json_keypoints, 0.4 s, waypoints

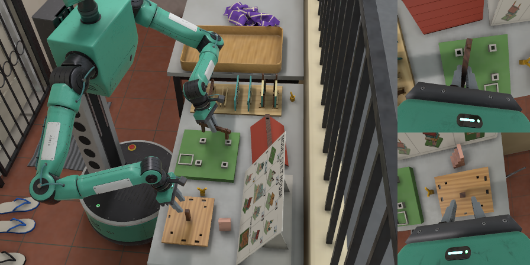R 550 -444 137, 36 8 -93, 21 -98 -1, 38. L 542 -38 118, 36 -4 -93, -11 -99 0, 11. Base. Camera 1069 -1310 1595, -29 61 -74, 94 34 -8
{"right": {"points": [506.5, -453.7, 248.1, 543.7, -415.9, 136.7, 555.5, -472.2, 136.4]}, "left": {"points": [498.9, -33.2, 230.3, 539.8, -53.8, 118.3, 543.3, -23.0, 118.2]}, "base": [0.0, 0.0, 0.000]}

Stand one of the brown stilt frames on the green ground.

{"right": {"points": [506.5, -453.8, 248.1, 543.8, -416.0, 136.7, 555.6, -472.3, 136.4]}, "left": {"points": [518.9, -149.1, 226.6, 562.7, -151.4, 114.5, 559.0, -131.7, 114.4]}, "base": [-0.1, 0.1, 0.000]}
